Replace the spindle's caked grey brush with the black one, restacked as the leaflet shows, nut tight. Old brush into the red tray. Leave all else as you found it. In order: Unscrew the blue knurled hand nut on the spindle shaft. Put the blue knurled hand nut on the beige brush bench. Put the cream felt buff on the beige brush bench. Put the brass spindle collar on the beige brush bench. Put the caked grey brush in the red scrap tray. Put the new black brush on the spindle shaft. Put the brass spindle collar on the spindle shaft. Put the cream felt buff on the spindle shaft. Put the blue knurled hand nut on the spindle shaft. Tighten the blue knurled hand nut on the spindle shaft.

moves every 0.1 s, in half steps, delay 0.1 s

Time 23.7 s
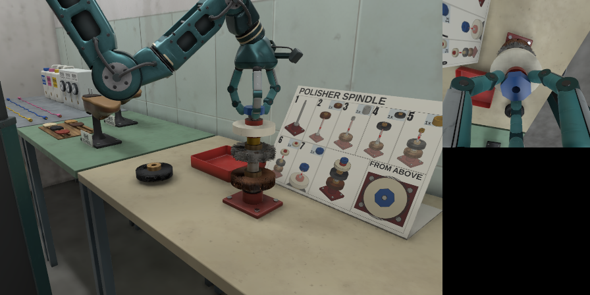C518 R519537432500600500414500450042t500470652i525515652m474515652e449515409

R500498500500486500500t500521491m526485486
R500496500500462500500
R501496498500444500500
R500496500500438500500
R500496500500438500500
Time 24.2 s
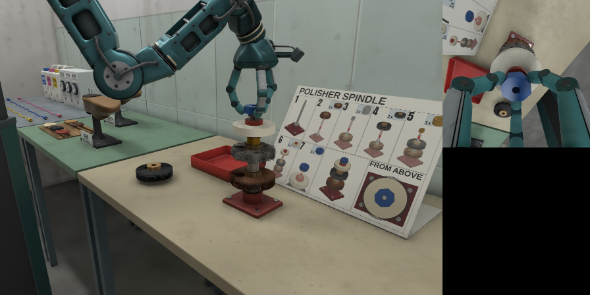C518 R519537432500600499428500430040t500472652i524514652m475514652e451514408

R500494500500436500500
R501496498502452501500
R500498500502476501500
R500498500
hold
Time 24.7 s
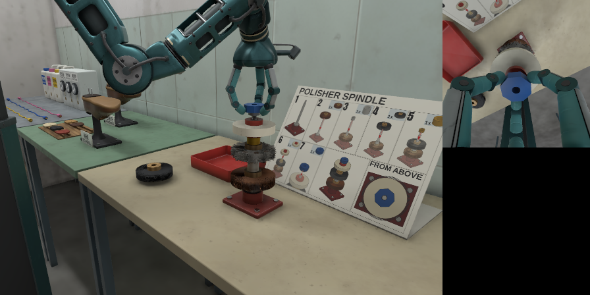C518 R519536431500600500466500406040t500472652i524514652m475514652e456512407

R500500500500502500500
R500494500
R500480500
R497472495
R492472488
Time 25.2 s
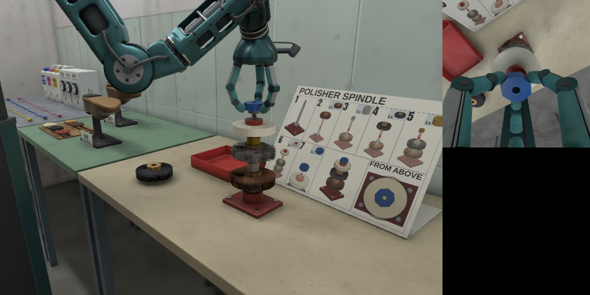C518 R519534431500600500466500406040t500472652i524514652m475514652e457511407

R482482469
R465498445
R454516427
R452532420500502500500
R452548423
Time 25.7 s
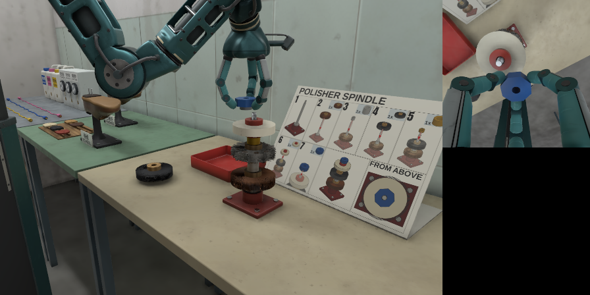C518 R513531423500600500466500406040t500472652i524514652m475514652e453514402

R457560430
R462570437
R467580446499502502500
R472588456
R478594464
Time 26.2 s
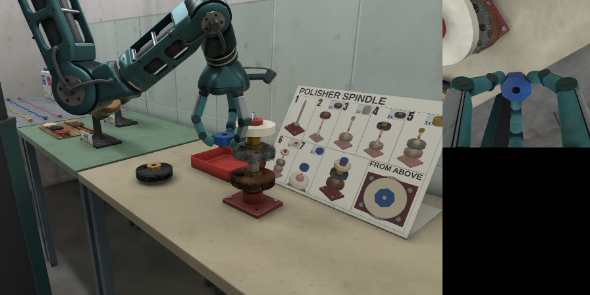C518 R501549403500600500465500406040t500472652i524514652m475514652e436520397

R483598473
R487600481
R493602489498502499500
R500600497
R500592503
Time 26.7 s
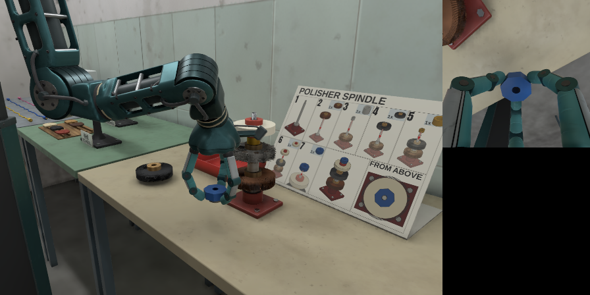C518 R496572396500600500465500406040t500472652i524514652m475514652e427521398

R502574504
R503552503
R502532501
R500518500
R500508500
